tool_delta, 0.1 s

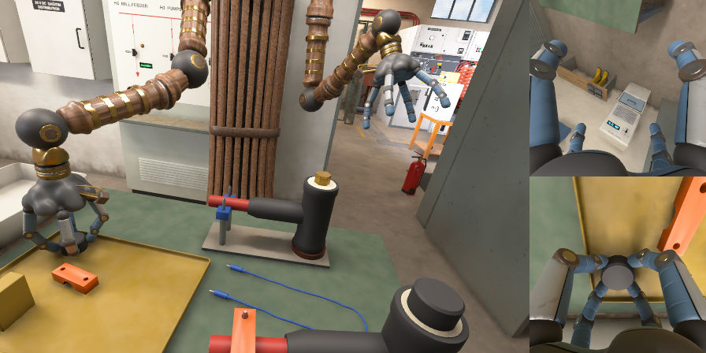R -430 469 525, 0 100 0, -82 0 -57, 50, tips 0 -35 179, 36 0 179, 0 35 179, -35 0 179. L 429 132 804, 23 85 -47, -67 49 56, 195, tips 0 110 179, 110 0 179, 0 -110 179, -110 0 179. Camera 497, 4 43 90, 100 -10 0

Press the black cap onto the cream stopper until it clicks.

R500500500500500500485t500507498i491500497m500490496r507500497 L500500500500500500500r500500500
